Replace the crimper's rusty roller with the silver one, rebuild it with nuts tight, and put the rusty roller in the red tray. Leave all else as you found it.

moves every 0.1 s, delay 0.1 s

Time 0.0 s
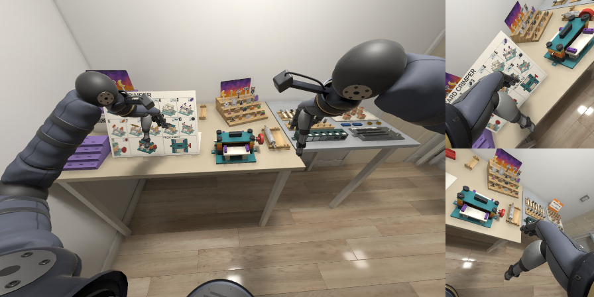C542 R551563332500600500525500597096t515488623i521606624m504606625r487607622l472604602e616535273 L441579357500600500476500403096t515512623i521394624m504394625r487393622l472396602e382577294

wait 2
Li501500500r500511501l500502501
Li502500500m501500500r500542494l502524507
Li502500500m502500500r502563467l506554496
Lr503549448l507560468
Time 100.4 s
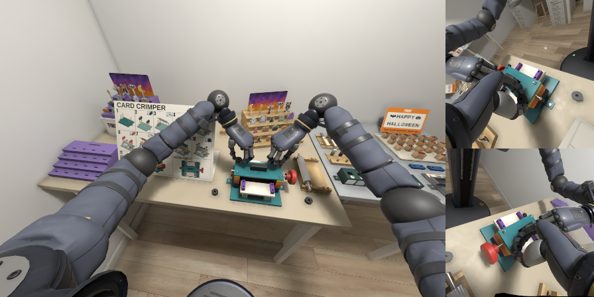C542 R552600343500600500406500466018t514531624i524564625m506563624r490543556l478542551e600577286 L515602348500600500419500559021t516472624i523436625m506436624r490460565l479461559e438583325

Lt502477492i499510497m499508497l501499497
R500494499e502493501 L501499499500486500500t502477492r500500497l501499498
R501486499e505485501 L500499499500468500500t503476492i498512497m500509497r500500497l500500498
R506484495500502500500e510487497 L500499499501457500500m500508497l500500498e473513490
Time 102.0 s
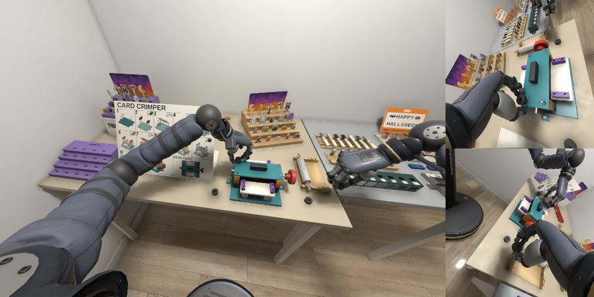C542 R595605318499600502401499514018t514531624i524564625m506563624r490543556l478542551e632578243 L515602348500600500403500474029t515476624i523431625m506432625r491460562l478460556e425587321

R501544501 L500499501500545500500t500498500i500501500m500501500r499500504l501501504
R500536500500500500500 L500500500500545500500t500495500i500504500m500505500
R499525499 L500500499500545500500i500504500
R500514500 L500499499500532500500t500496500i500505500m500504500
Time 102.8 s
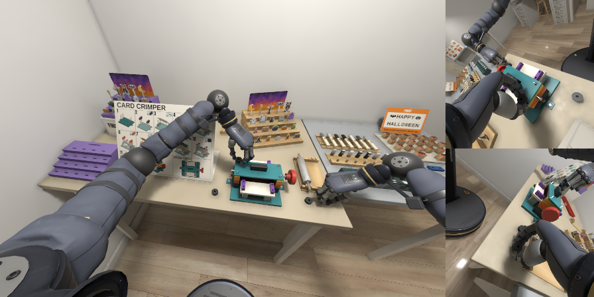C542 R595625318499600501401499514018t514531624i524564625m506563624r490543556l478542551e630583241 L515602348500600500411500546019t515471624i524437625m506437625r490460565l479461558e432584324

L500500499501455500500t503476491i498511496m499512495r500500497l501499497
L501499499500455500500t503478492r500500497l501499497
L501499499500455499500t503480493i498510497m499510496l500500498
L501499500500455499500t501491498i499504499m500504499r500500501l500501500
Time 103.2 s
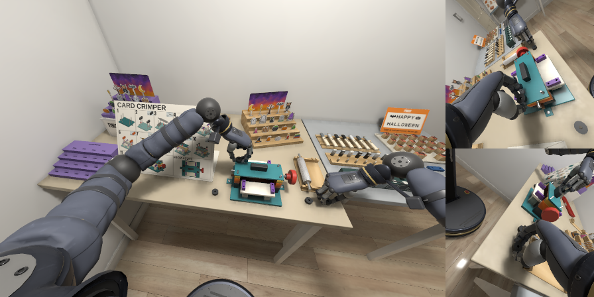C542 R595624318499600501401499514018t514531624i524564625m506563624r490543556l478542551e630583241 L515602348499600500402499480016t515469624i524437624m505438624r490460561l479460555e423586320

L501499500500455500500t500500499i500499500m501499500l500500502
L501499500500468500500t500501500i500498500m501498500l500500502
Lt501502500i500497500m501497500
L500500500500511500500t501502500i501496500m500497500
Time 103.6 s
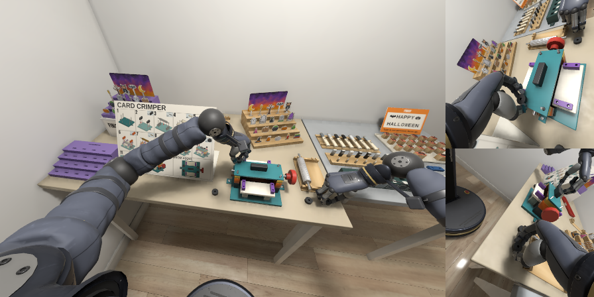C542 R595624318499600501401499514018t514531624i524564625m506563624r490543556l478542551e630583241 L515601348500600500426501433021t513472624i524436625m506436625r490460563l479461556e425587320

L500500500500532501500i501498500m500497500
L499500500500542500500e498498500
L499500500499544500500t500501500m500498500r500500501l501500501
L500501500499545500500t500502500i499499500m500498500r500500502l500500502
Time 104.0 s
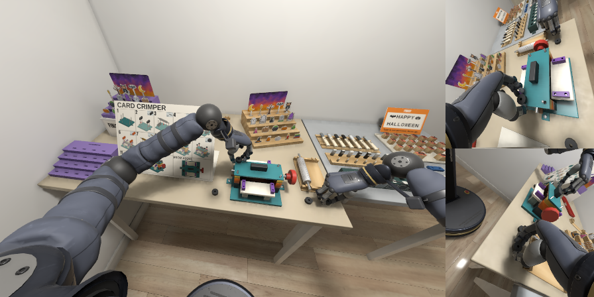C542 R595624318499600501401499514018t514531624i524564625m506563624r490543556l478542551e630583241 L515601348500600500403500474026t514474624i525433625m506433625r490460563l479461556e424586321

L500500501500545500500t501500501i499499501m500501501r500500503l500500503
L500499500500545499500t501497501i499503501m500504501
L500499500500545499500m500505500
L500500500500532500500t500498500i500501500m500502500
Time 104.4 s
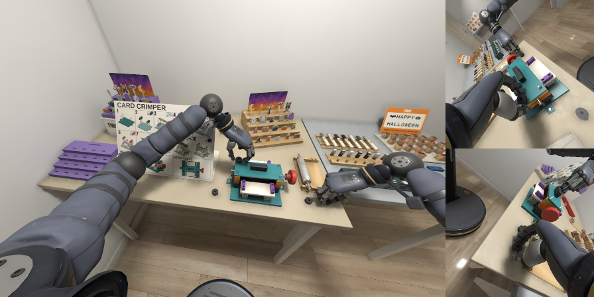C542 R595624318499600501401499514018t514531624i524564625m506563624r490543556l478542551e630583241 L515601348500600499409500541024t515473625i523434626m506434626r490460566l478461559e434583324

L501500500501514500500t500491498i500503499m500504498r500500499l500500499
Lt501482495i499507498m500508497r500500497l501500497
Lt502474490i499512496m499511495
L500500499500499500500t502476491r500500497l501499497
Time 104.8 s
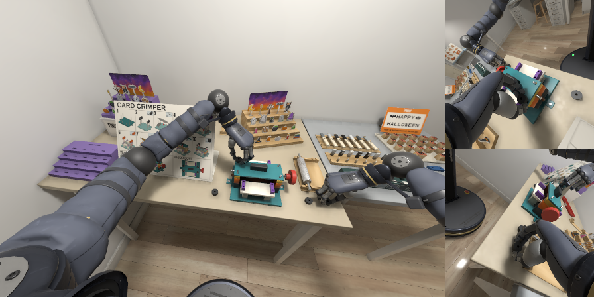C542 R595624318499600501401499514018t514531624i524564625m506563624r490543556l478542551e630583241 L515601348500600500419500559018t516470624i523437625m506438625r490460564l479461557e437581325

R500502499501500500500 L501500499500482500500t502477492m499511496r500500497
R500504499 L501500499500458501500i498510497m500510496r500500497l500500498
R500505499 L500500498500445500500t502478493i498509498m500508497r500500497l500500498
R500505500501500501500t502510498 L500500498500443499500t502481494i499507498m500506498l500500498e474514488
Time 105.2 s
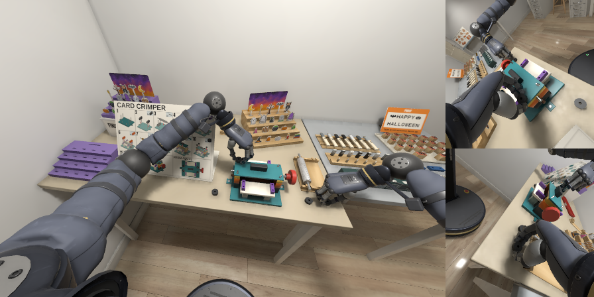C542 R595626318499600502401499514018t514531624i524564625m506563624r490543556l478542551e630584240 L515602348499600500403499522017t515470624i524437625m506439624r490460561l479460555e427585322

R500504500t501505499i499497499m500498499 L500500499500443500500t502485495i499506498m500505498r500499497l500499498e489516490
Rt500499500i500501500m500501500 L501500499500443500500t501489497i499504499m500504499l500499498
Rt500498500i500501500m500502500 L501499499501445500500t501493498i499503499m500503499r500499498
Rt500497500i500502500m500503500 L501498500501448500500t501491498i499504499m500504499r500499499l500499499
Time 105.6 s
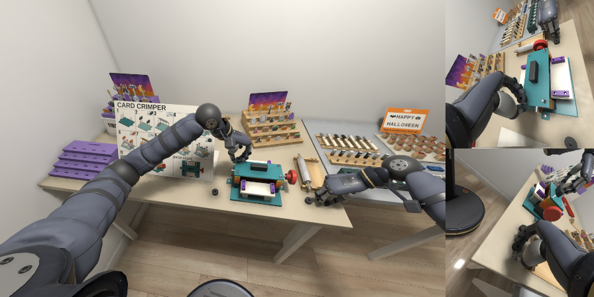C542 R595627318499600503401498514020t515531624i524566625m506564625r490543556l478542551e630584240 L515601348500600499419499442018t515470624i523436625m506437625r490459558l478459552e426589320

R501501500t500496500i500503500m500504500 L501497500501459500500t501490498i499505499m500505498
Rt500491500i500507500m500506500r500499502l500499502 L501497500501474500500t501487496i499507498m500506497r499499499
Rt500489500i500505500r501497504l501498503 L501497500500487500500r499499499
Rt500489501m500504501r500498506l501498505 Lt501489497i500505498m500505498r500499499
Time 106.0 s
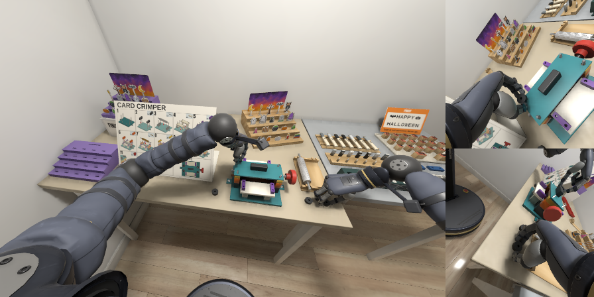C542 R595627318499600503401498514029t515526624i524571625m506570625r490542558l478541552e630584240 L515600348500600500459500409018t515470624i523436625m506438625r490458556l478458551e434590321

Rt501492501r500499504l500500504 Lt501488497i500506499
Rl500500502 Lt501484496i499507498m500506498
Rr500500502l500500502 Lt501483495i499508498m500507498
Rr500500502 Lt501485496
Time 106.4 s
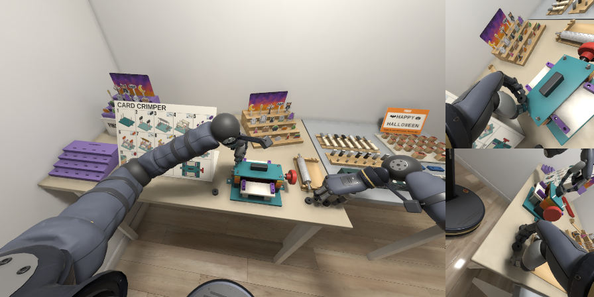C542 R595627318499600503401498514039t515519624i524573625m506572625r490540563l478540557e630584240 L515600348500600500460500408017t515470624i524436625m506438625r490457556l478458551e434590321

Rt500498500r500500502 L500499500t501491498i499505499m500504499
Rt500499500r500500502l501500501 L500492500t501493498i499503499m500503499
L499485499500501500500t501495499i499502499m501502499
Rt501500500l501500501 L493485497500507500500t500496499i500502499m501501499r500500502l501501501
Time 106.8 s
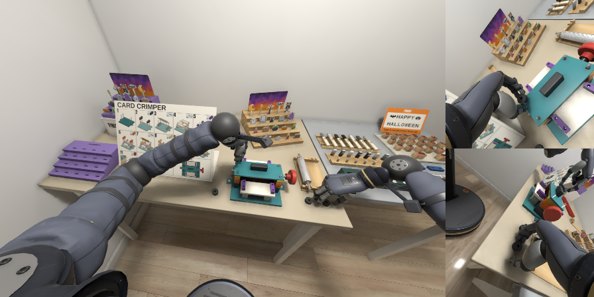C542 R595627318499600503401498514039t515519624i524573625m506572625r490540565l479540558e630584240 L515598348500600500460500408018t516470624i523436625m506438625r490457556l478458551e434588322

Rl500499501 L484490493500515500500t500497499r500501503l501501502
Rt500500501 L473496489499526499500t500496499m500502499r500501503l501501503
Rt500501501 L464500485498535499500t500492498i499504499m499504499l500500501
L458500483498541498500t501487496i499506498m499506498r500499499
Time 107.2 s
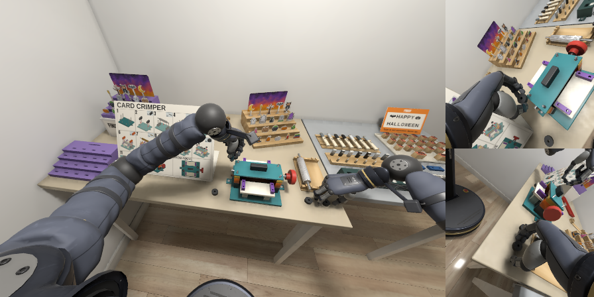C542 R595627318499600503401498514038t515520625i524573625m506572625r490540566l478539560e630584240 L506594344501600499435500424019t516471624i524436625m507437625r490459559l479459554e419588318

L456500482498543498500t501483495i499508498m500507497l500499498
Rt500502500 L456500482499544498500t501485495m500507497r499499498e457499474
L458502482499543498500t501484495i499509497r499499498e469499478
Rt500502499 L464510485498537499500t501485495l500500499
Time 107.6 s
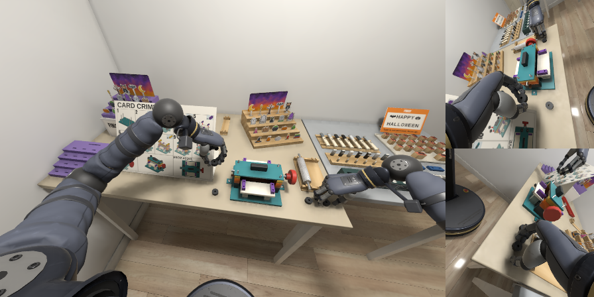C542 R595627318499600503401499514038t515520625i524573625m506572625r490540566l478539560e630584240 L488594336502600497402501479017t516469624i524436625m506438625r490457557l478458552e400587307

L472521489498529499500t500486496
Rt501502499 L484534493499517500500
L493544497t501484495m500507497r500500499
Rt500502500 L498547499
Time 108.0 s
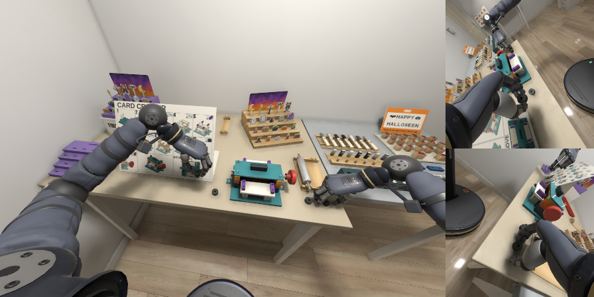C542 R595627318499600503401499514037t515521624i524573625m506572625r490540566l478539560e630584240 L477605332502600495401502514017t515470624i524437625m506438625r490457556l478458551e394591300

L500544500
Rt500502500 L500534500
L500524500t501485496i498508498
L500512500500500500500
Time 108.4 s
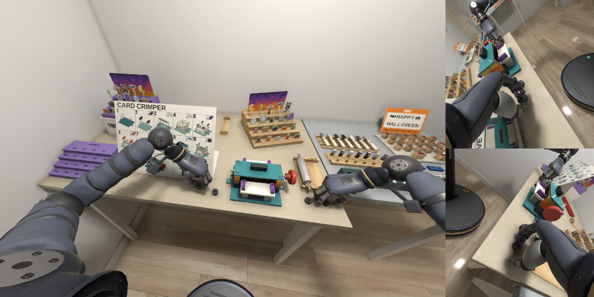C542 R595627318499600503401499514037t515521624i524573625m506572625r490540566l478539560e630584240 L477622332501600495401502514017t516470624i524437625m506438624r490457556l478458551e393596295

hold
Lt501487496i499507498m500506498
L501500500t501489497i499506498m500505498
Lt501491498i499505499m500504499
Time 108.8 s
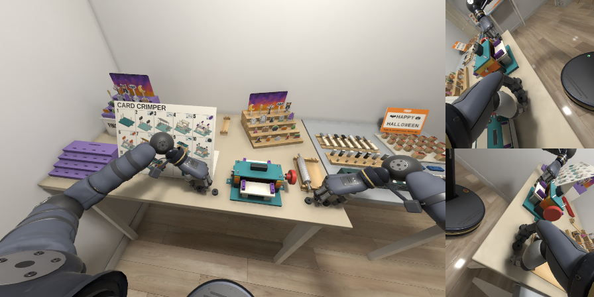C542 R595627318499600503401499514036t515521624i524573625m506572625r490540566l478539560e630584240 L477624332501600495401502514017t516470624i523436625m507438625r490457556l478458551e393596294

Rt500502500 L500502500t501492498i499504499m500503499
L500504501501500500500t500493498
L500506501t500494498i500504499
L500506500501500499500t500496499i500503499m500502499
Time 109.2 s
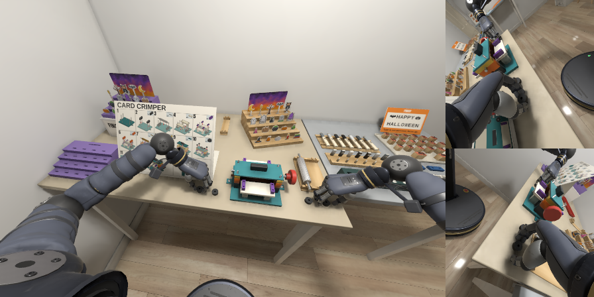C542 R595627318499600503401499514036t515521624i524573625m506572625r490540566l478539560e630584240 L477626332501600496401502514018t516470624i523436625m507438625r490457556l478458551e393597294

Lt500498500i500501500m500501500
Lt500501500i500499500m500499500
Lt500502500i499498500m500498500
Lt500503500i499497500m500497500
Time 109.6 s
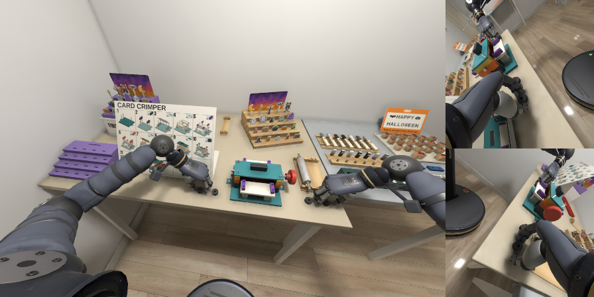C542 R595627318499600503401499514036t515522624i524573625m506572625r490540566l478539560e630584240 L477627332502600497401502514020t516471624i524435625m507437625r490457556l478458551e392597294

Lt500505500i500496500m500496500
Lt500509500i500493500m500492500r500502504l501502502
Rt501501500 Lt499509500i501496500r500501503l501502506
Lt499508500r500502507l500501504
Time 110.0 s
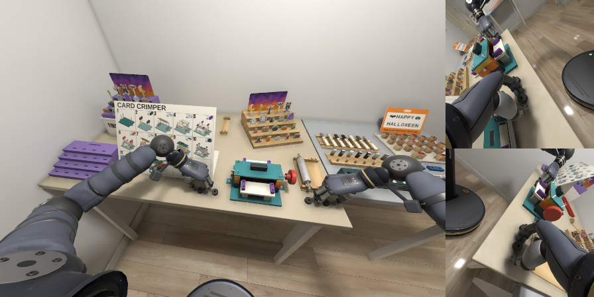C542 R595627318499600503401499514036t515522624i524573625m506572625r490540566l478539560e630584240 L477627332502600497401502514032t516476624i523429625m507430625r490458558l478460552e392597293

Ll500500502
L500499500t499504501r500500504l500500502
L500490500r500500502
L500478501t499500500r500500502
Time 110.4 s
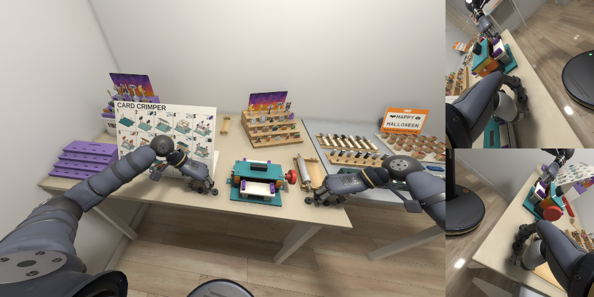C542 R595627318499600503401499514036t515522624i524573625m506572625r490540566l478539560e630584240 L477626332502600496401502514040t515483624i524428625m507427625r490459564l478460557e392596294

L500466501t500497500l501500502
L500459500t500496500r500500501
L501456500
L503457500500499500500
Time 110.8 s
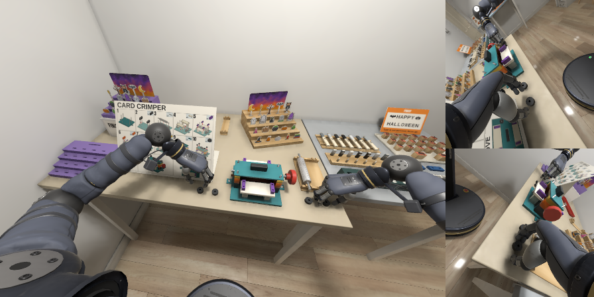C542 R595627318499600503401499514036t515522624i524573625m506572625r490540566l478539560e630584240 L477611332502600497401502514037t515480625i524428625m507427625r490460566l479461559e393591299

L511463501500492500500
L521471503500483501500t500499500
L536483505500471501500t501493499i499503500m499503500
L548493506500461501500t500498500i500502500m500502500
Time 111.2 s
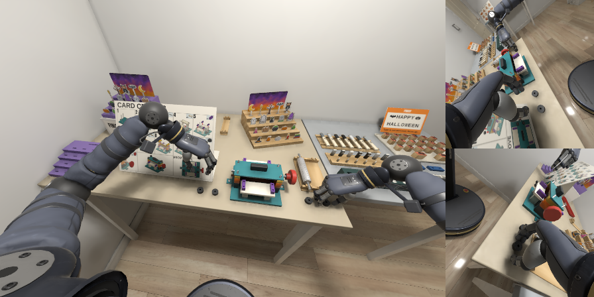C542 R595627318499600503401499514036t515522624i524573625m506572625r490540566l478539560e630584240 L484596333501600497400501496035t515478625i524428625m507428625r490460566l479460559e400588307

L554499507500456501500t500492498i500505499m500504499r500500499
Rt500500501 L556500508501455501500t500502500i500499500m500501500r500500501
L557500507501454501500i500499500m500500501
L556500507501455501500t500504501m500499501
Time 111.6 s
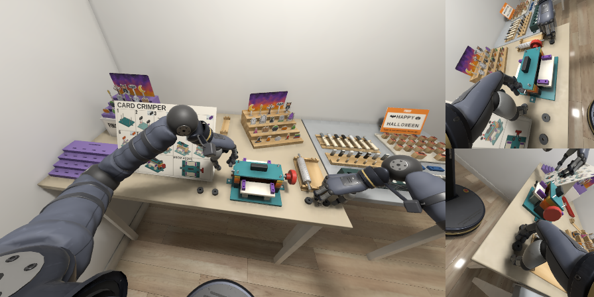C542 R595627318499600503401499514036t515522625i524573625m506572625r490540566l478539560e630584240 L507595336501600498423499436028t515474624i524431625m506431625r490460566l479460559e424588319

L553500506501458501500e572482521
Rt500500499 L547500506502462501500e561467518
L535500505502471501500e546467512
L523501503501480500500e531476506
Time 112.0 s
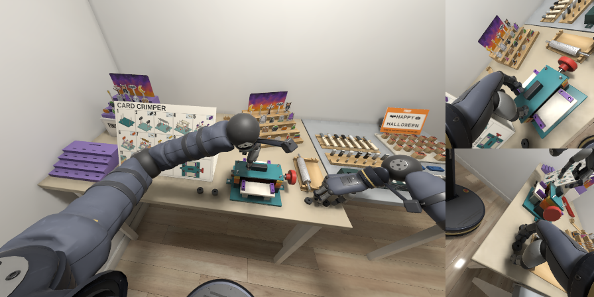C542 R595627318499600503401499514035t515522625i524573625m506572625r490540566l478539560e630584240 L528595339500600500473500404032t515477624i524430625m506430626r490460567l479460559e450577327

L511501502500490500500r500500499e516488502
Rt500499500 L503500501500497500500e504495501
Le500499500
hold
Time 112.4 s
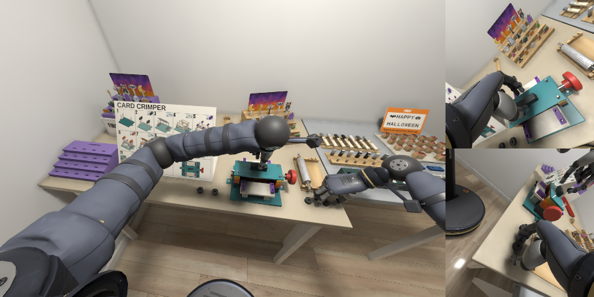C542 R595627318499600503401499514036t515522624i524573625m506572625r490540566l478539560e630584240 L533595339500600500487500401032t515477624i524430625m506430626r490460566l479460559e454574328

hold
L500508500e496498501
Rt499499501 L499515500e493495502
L499517500500499500500e493494502
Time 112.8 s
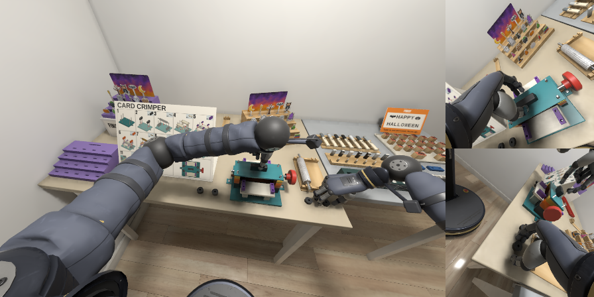C542 R595627318499600503401498514036t515522624i524573625m506572625r490540566l478539560e630584240 L533597339500600500486500401032t515477624i524430625m506430626r490460566l479460559e453573328

L500516500t500495500i500504500m500505500e494493502
L500510500m500506500e497496501
Lt500495500i500505500m500506500e497497501
Lt500495500i500505500m500506500
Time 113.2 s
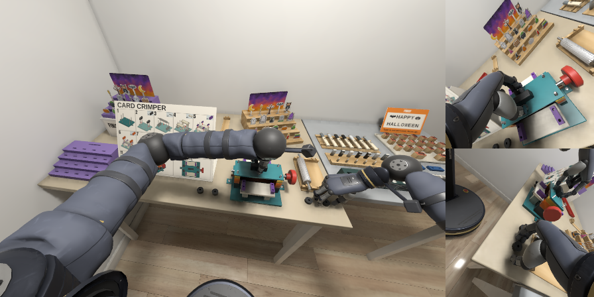C542 R595627318499600503401498514036t515522625i524573625m506572625r490540566l478539560e630584240 L533603339500600500487500401024t515473625i524434625m506435626r490460566l479460559e451571329

Rt500499500 Lt500495500i500505500m500506500
Lt500496500i500505500m500503500
Li500505500m500500499
Lt500496499i500502500m500504499
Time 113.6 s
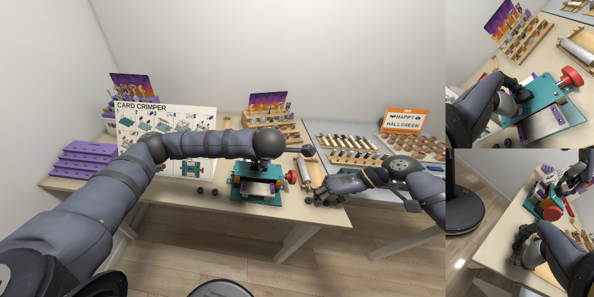C542 R595627318499600503401498514036t515522625i524573625m506572625r490540566l478539560e630584240 L533602339500600500487500401015t515469625i524439626m506439626r490460566l479460559e451571329

Lt501487496i499505498m499508497r500500498l500500499
Lt502479492i498509496m499512495r500500497l500500497
R500500500 Lt502477491i498510496m499512494r500500497
R500490500 Li498511496m499513494r500500497l501499498
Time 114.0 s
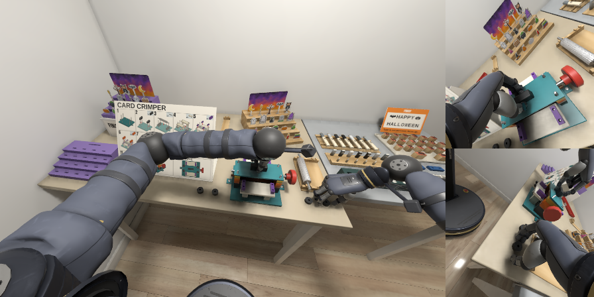C542 R595627318499600503401498514036t515521625i524573625m506572625r490540566l478539560e630584240 L533603339500600500487500401012t515467624i524440625m506440625r490460563l478460557e451571329

R500478500t500499499 Lr500500497l501499498
R500465500e504486503 Lm500512495r500500497l501499498
R500458500e504484505 L500499500r500500497l500500498
R500455500t500500501e503485507 L500495500
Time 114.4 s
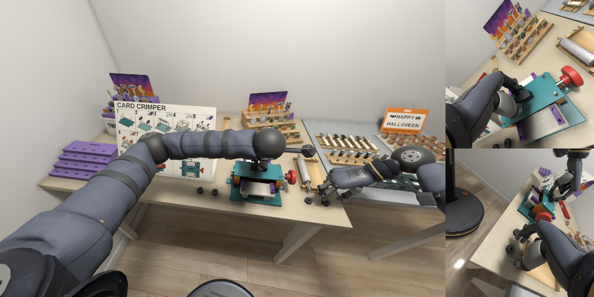C542 R595613318499600503401498514037t515521624i524573625m506572625r490540566l478539560e632579241 L533603339500600500487500401012t515467624i523440625m506440625r490460560l479459554e451571329

R498456501500502500500t500496501i500505500m500505500e502487508 L500490500r500499497l500500498e500489502
R490463504500510500500t500487500i500513500m500514500e502489505 L500486500e499479503
R480473508499519500500t500480500i500520500m500521500 L500483500e497475504
R469485513499531500500t500481500i500518500m500518500 L498480500r500499499l500499499e496474503
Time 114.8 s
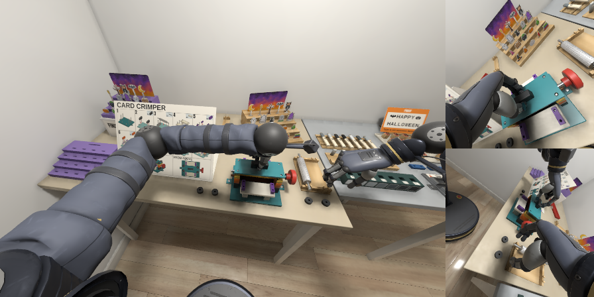C542 R591597320499600502404499529062t515509625i524586626m506586626r490540566l478539560e632574243 L533597339500600500487500401012t515467624i524440625m507440626r490459557l479459552e451563330

R460494516499541500500 L495479500e494474502
R458498517499544500500 L483485500e482482502
R458500517500543500500 L470493499r499499499e469495500
R457501518500543501500e485508530 L457497500e457501498
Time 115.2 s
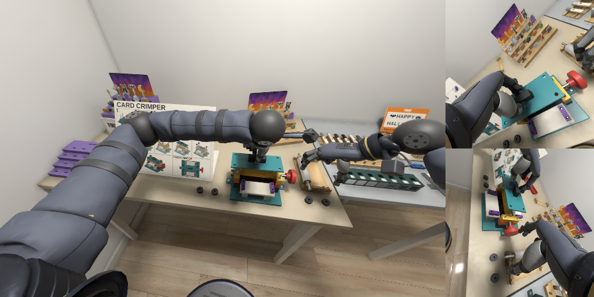C542 R573595328501600500439500580085t515497625i524596626m506596626r490540566l478539560e631573248 L525591339500600500487500401012t515467624i524440625m507440626r490458556l478458551e443555330

R456500518500543501500e477510542 L448498501e447502494
R458500517500542501500 L442500500e441502489
R461499516500540500500 L440500499
R471504512500530500500 L439499499
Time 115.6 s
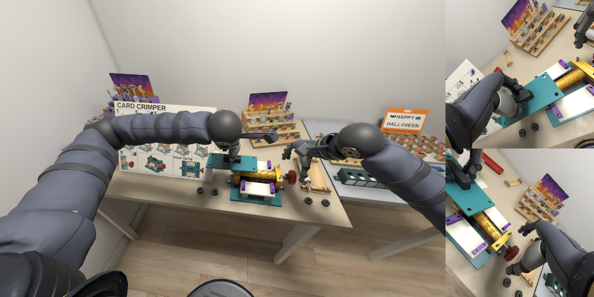C542 R556596335500600500497500600085t515497625i524596626m506596626r490540566l478539560e619578268 L501592339500600501487501401012t515467624i524440625m507440626r490458556l478458551e419558325

R484510506500517500500 L439500499
R494509502500508500500 L441499499500501500500
L441499498
R500501499 L440499499
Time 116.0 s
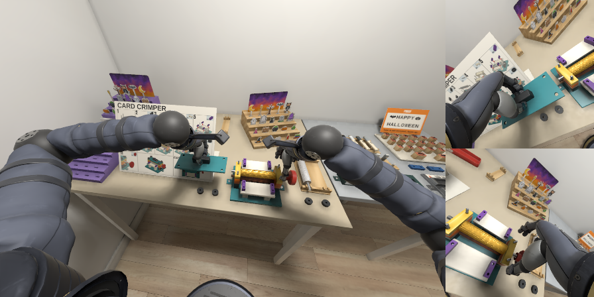C542 R551599337500600500514500599085t515497625i524596626m506596626r490540566l478539560e613580274 L475592339500600500486500401012t515467624i524440625m507440626r490458556l478458551e391559309

L439499500
L439499500
L439499499
L440498499
